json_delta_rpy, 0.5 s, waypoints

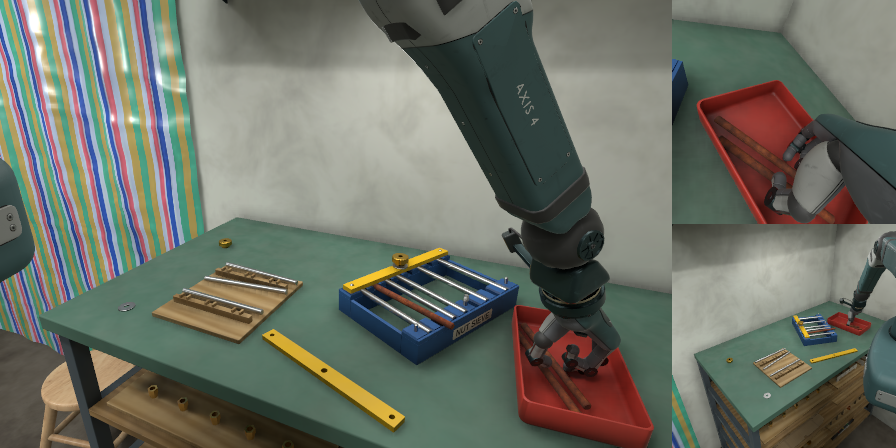R 362 -586 8, 13 25 -96, 12 -96 -24, 9, tips 17 30 107, 18 64 108, 7 43 69. Base. Camera -112 -331 393, 93 8 -36, 9 -100 0

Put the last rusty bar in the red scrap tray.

{"arm": {"position": {"x": 1.5, "y": 3.8, "z": 61.3}, "rotation": {"roll": -0.1, "pitch": 0.0, "yaw": 0.5}, "grip": 0.07, "thumb": {"thumb_x": 0.1, "thumb_y": 1.1, "thumb_z": -1.0}, "index": {"index_x": 0.0, "index_y": -1.0, "index_z": 0.0}, "middle": {"middle_x": 0.0, "middle_y": 0.6, "middle_z": 4.5}}, "base": {"forward": -0.2, "left": 0.0, "turn_left": 0.0}}
